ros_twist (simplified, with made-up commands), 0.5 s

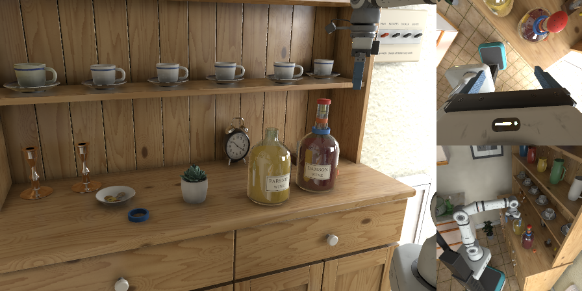R 291 -317 382, 0 0 -100, -1 -100 0, 110. Base. Camera 339 780 521, 30 -90 -31, -95 -31 1

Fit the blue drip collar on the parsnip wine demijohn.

twist: {linear: {x: 0.173, y: 0.098, z: -0.101}, angular: {x: 0.00, y: -0.04, z: -0.18}}
gripper: {position: 0.078}
cmd_vel: {linear: {x: -0.001, y: 0.000}, angular: {z: 0.000}}
